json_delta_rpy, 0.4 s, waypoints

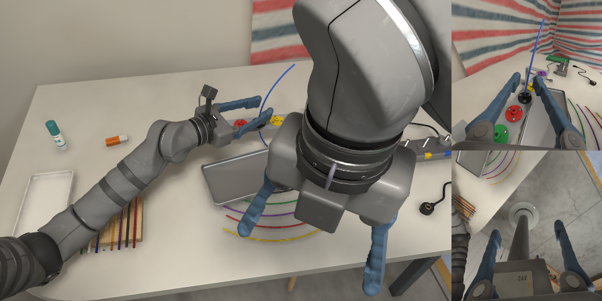R 327 -94 1165, 0 0 -100, 5 -100 0, 124. L 722 146 958, 90 -41 -15, -42 -90 -12, 30. Camera 141 -109 1510, 57 35 -74, 51 -86 -2

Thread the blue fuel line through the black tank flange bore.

{"right": {"position": {"x": 0.0, "y": -0.1, "z": 0.0}}, "left": {"position": {"x": 0.3, "y": -0.3, "z": -0.9}, "rotation": {"roll": -0.1, "pitch": 0.0, "yaw": 0.3}, "grip": 0.00}}
